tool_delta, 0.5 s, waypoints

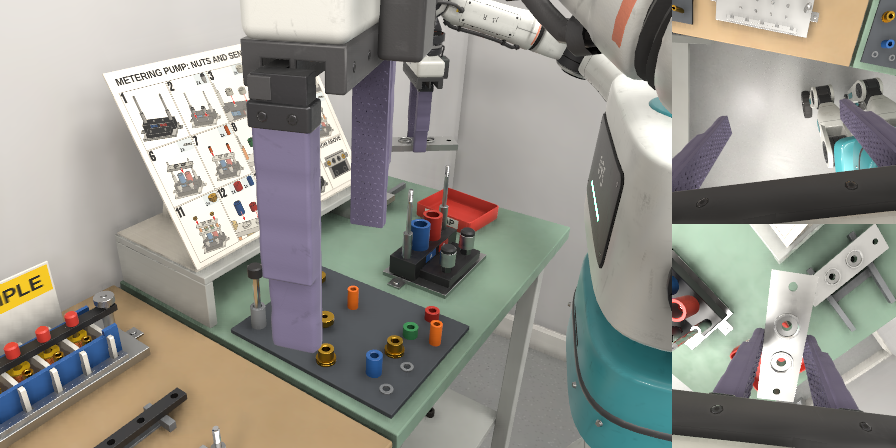R 156 385 1068, -1 100 1, -9 -1 100, 45. L 2 184 303, 0 100 0, 31 0 95, 128. Base. Camera 549, 0 47 88, 100 0 0

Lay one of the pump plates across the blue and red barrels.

R503379460502500434490 L500500500500500500500 B500500500
